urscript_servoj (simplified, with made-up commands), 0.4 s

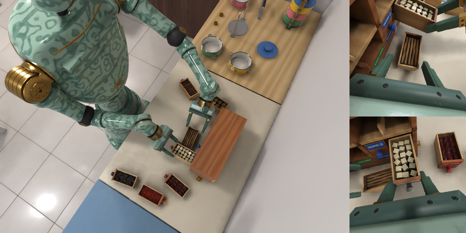R joints 10 -5 -18 102 3 -76 40, 522 -117 76, 72 0 -70, 0 -100 1, 56. L joints 52 17 -57 58 108 -67 -50, 554 28 66, 8 -72 -68, -99 -11 0, 72. Torso joints 386. Base. Camera 656 -298 1090, -20 30 -93, 86 51 -2
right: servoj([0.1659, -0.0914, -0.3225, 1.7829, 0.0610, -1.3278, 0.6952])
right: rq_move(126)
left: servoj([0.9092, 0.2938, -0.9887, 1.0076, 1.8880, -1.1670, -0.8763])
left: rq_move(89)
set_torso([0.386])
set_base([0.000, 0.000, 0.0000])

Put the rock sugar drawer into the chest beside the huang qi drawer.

right: servoj([0.2307, -0.1044, -0.3032, 1.7387, 0.1265, -1.4049, 0.6996])
right: rq_move(150)
left: servoj([0.9090, 0.2909, -0.9883, 1.0016, 1.8887, -1.1668, -0.8803])
